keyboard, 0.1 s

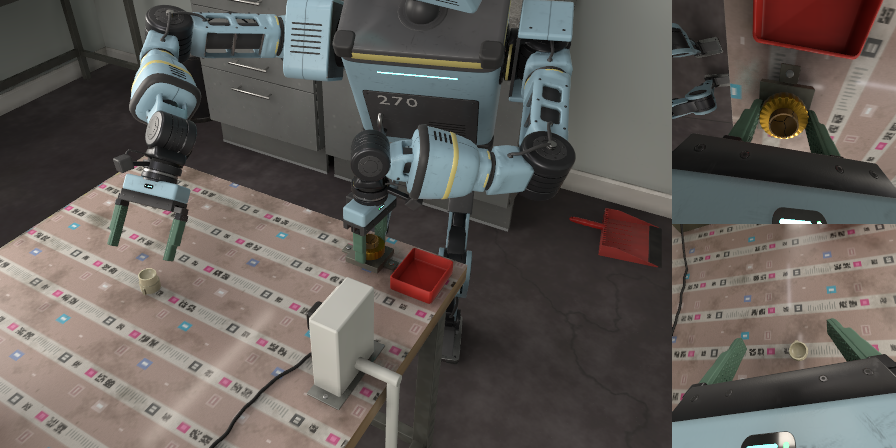R -370 715 871, -26 72 -64, -92 1 39, 110. L 41 797 951, 0 100 0, -59 0 -81, 57. Base. Camera 1575, -2 61 79, 100 3 0

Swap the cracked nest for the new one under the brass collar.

L> s1 q11 x12
